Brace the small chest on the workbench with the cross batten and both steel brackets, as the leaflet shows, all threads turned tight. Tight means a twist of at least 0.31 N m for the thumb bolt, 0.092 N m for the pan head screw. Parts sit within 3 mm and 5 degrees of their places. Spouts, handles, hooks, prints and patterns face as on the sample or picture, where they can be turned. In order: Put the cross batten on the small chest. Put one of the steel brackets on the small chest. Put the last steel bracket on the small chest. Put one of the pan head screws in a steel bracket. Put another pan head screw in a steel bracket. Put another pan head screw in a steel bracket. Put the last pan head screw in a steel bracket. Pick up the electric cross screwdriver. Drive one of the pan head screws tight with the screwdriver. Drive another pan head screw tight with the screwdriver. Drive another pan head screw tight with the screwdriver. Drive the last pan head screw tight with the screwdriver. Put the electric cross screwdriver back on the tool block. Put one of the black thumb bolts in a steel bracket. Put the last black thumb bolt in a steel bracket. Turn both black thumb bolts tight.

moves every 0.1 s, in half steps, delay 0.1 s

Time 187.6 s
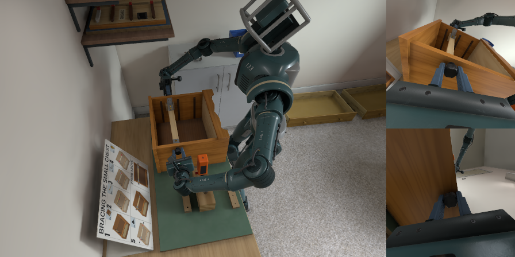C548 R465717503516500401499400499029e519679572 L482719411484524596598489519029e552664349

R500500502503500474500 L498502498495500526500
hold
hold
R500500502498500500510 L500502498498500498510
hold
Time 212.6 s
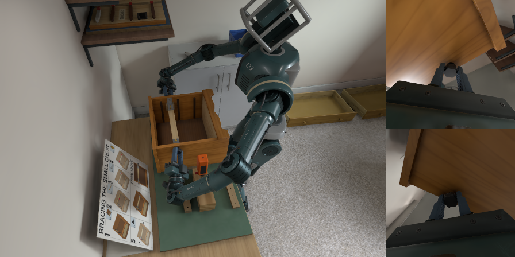C548 R465716503516500401575566512029e523687573 L482717411500485599439421488029e535673358

R500508500506500467500 L504508501492500531500
R500508500508500453500 L504508501490500543500
R500508500509500449500 L504508501488500549500
R500508500507500459500 L504508501491500541500
R500508500505500474500
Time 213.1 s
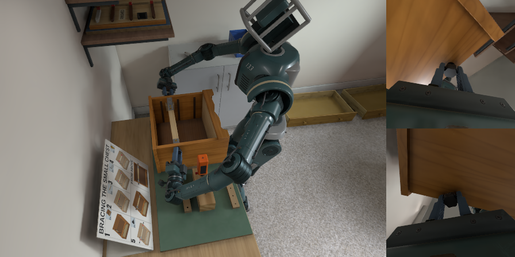C548 R465716503516499401589544514029e523687573 L482717411503491600461408493029e536673358

hold
L504508501498500504500
hold
R500508500504500486500 L504508501496500514500
R500508500508500469500 L504510501492500531500
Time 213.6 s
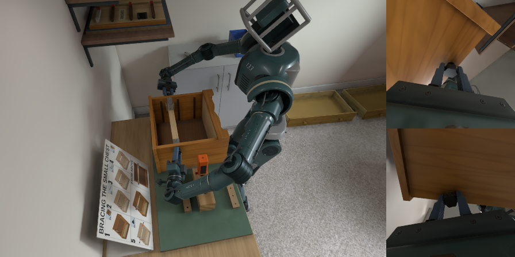C548 R465716503516499401593535515029e523686573 L482717411504493600470405494029e536672357

R500508500510500455500 L504510501490500545500e505488495
R500508500511500449500e494488499 L504510501488500549500
R500508500508500457500 L504510501489500539500
R500508500505500474500 L504510501493500521500
hold
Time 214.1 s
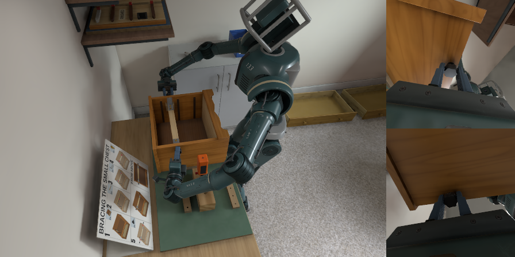C548 R465716503516499401599504516029e522684573 L482717411505500600501400500029e537670356

hold
R498508500505500476500 L504510501493500523500
R498508500509500459500 L504512501489500541500
R498508500511500449500 L502512500488500549500
R498508500510500451500 L502512500488500547500
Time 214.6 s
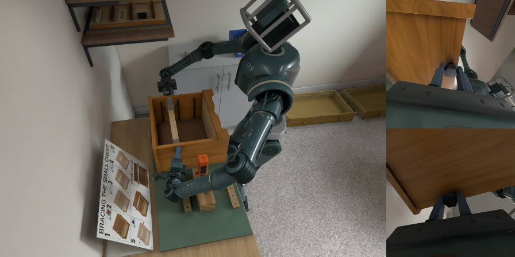C548 R465716503516499401598488516029e522684573 L482717411505504600517401503029e539670355

R498508500506500467500 L504512501490500531500
hold
L504512501495500505500
hold
hold
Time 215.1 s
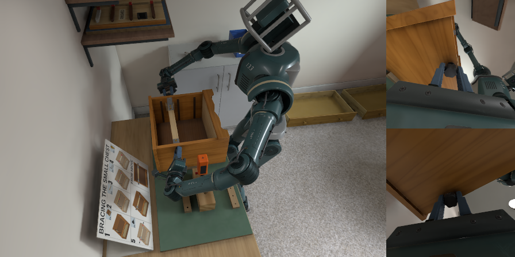C548 R465716503516500401593468515029e521683573 L482717411503509600537407507029e540669354

R498508500504500486500 L502512500493500521500
R498508500505500476500 L502512500489500539500
R498508500506500470500 L502512500488500549500
R498508500506500470500 L502512500488500547500
R498508500505500480500 L502512500490500531500
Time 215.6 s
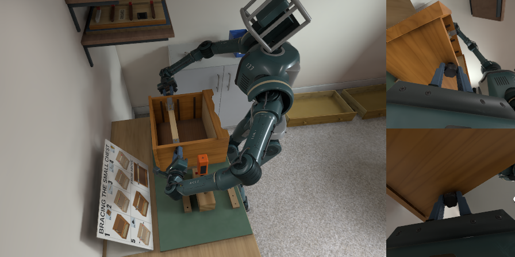C548 R465716503516499401589457515029e521683573 L482718411501513599556418510029e543668353

hold
hold
R498508500507500479500 L502512500493500523500
R498508500508500467500 L500514500489500537500
R498508500507500473500 L500514500490500529500
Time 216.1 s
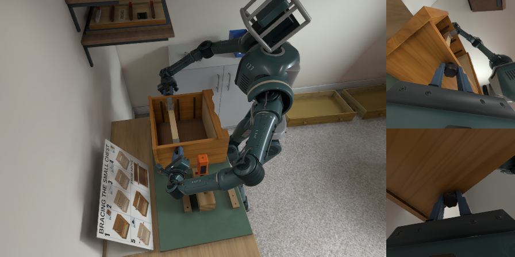C548 R465716503516499401584448514029e521683573 L482718411498517599570429513029e545667352

L502512500494500513500
hold
hold
R496508499503500494505 L502516500496500501505
L502518500
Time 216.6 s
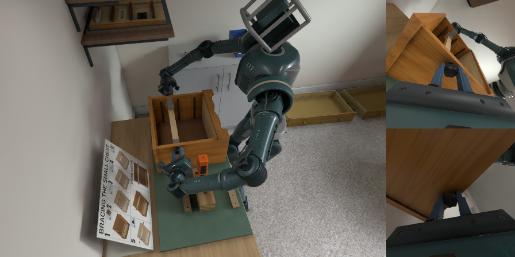C548 R465716503516499401578440514029e521682573 L482718411496519598578439515029e546666351

R496510499 L504520501
L504522501
R494510499
hold
hold
L504524501502500470500
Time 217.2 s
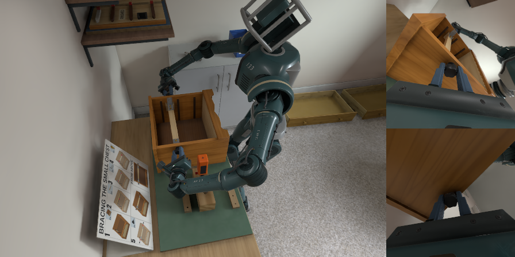C548 R465716503517499401578439514029e521682572 L482718411496518598578440515029e546667351

L506524501507500442500e478508511
R494512499 L506522501509500427500e470510514
L506522503510500425500
L506522503510502425500
L506522503509502431500
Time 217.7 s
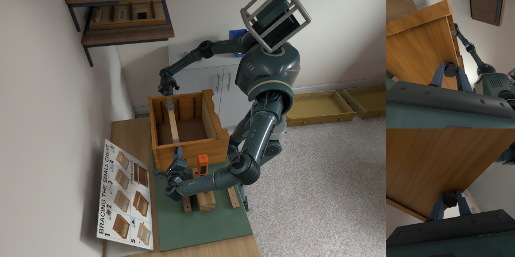C548 R465716503517499401578439514029e521683572 L482718411502509600539408507029e541668354

L506522501504502454500
hold
L506524501497502494500
hold
L506524503496502499500
L506524501492502519500
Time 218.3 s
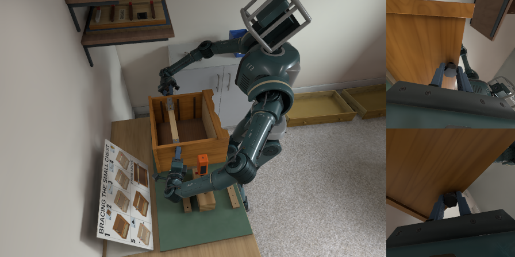C548 R465716503517499401578439514029e520683572 L482718411504503600515401502029e538670356

L506524501489502543500
R494514499 L506526501485502555500
L506526501485502557500
L504526501485500557500
L504526501485500557500e522488489
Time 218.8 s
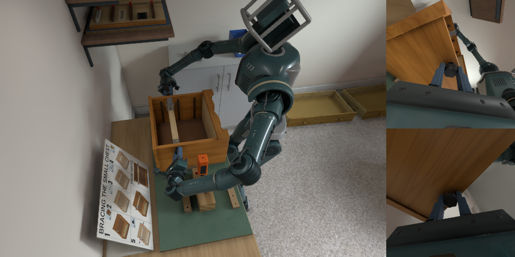C548 R465716503517499401578439514029e520683572 L482718411501512599554416510029e542669354

L504528501483500556500e522486489
L504528501483500554500
L504528501488500535500
hold
hold
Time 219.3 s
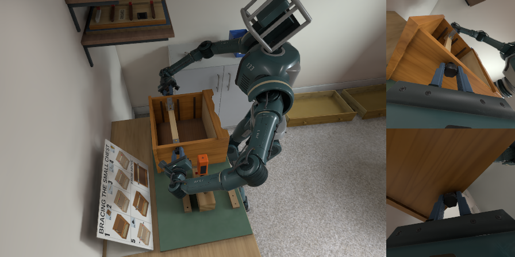C548 R465716503517499401578439514028e520683572 L482718411494519598583447515029e546666351

hold
R494514499507502475500 L504528501489498521500
R494514499510502455500 L504528501487498541500
R494514499509502463500 L504528501488498533500
hold
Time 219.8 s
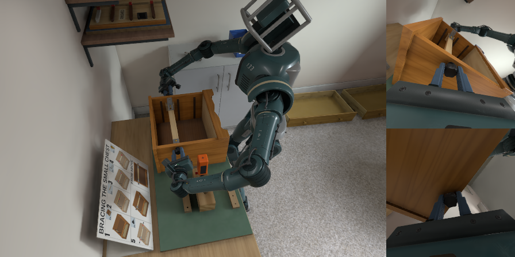C548 R465716503517499401567426512028e520682572 L482718411490521597592463517029e548666350

hold
R496514501507500477500 L504528501492498513500
R494514501509500465500 L502528500489498527500
R494514499508500471500 L502528500489498521500
hold
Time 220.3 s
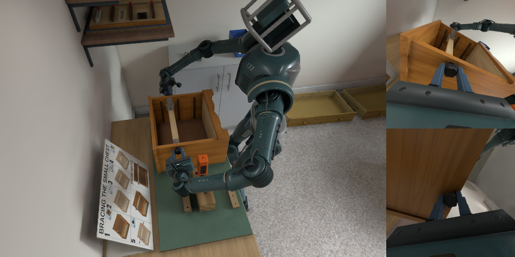C548 R465716503517499401556418510028e520682572 L482718411487522597596477518029e550665350

hold
R494514499507502477500 L502528500490498515500
R494514501509502465500 L502528500488498529500
R494514499508502471500 L502528500489498523500
hold
